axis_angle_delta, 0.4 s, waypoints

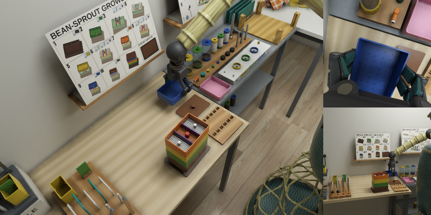R 777 -125 881, 4 -8 -100, -95 30 -6, 100. Base. Camera 399 642 1767, 34 -54 -77, -89 -45 -8

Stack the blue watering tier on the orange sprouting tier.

position: -5.6 9.3 9.9; rotation: 0.30 0.08 0.95 1.0; gripper: 9.2
base: 0.0 0.0 0.0
